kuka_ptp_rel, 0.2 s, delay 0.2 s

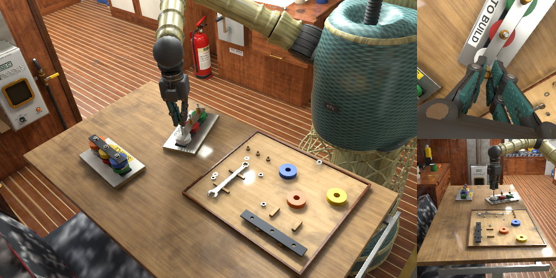R joints 133 48 58 110 -64 -84 10, 672 -233 969, 0 0 -100, -67 74 0, 11. Torso joints 455. Camera 1129 587 1653, -43 -63 -64, -78 62 -9

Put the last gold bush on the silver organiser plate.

PTP_REL {A1 -0.02, A2 0.09, A3 -0.08, A4 0.07, A5 -0.09, A6 0.07, A7 -0.03}
GRIP(8.0)
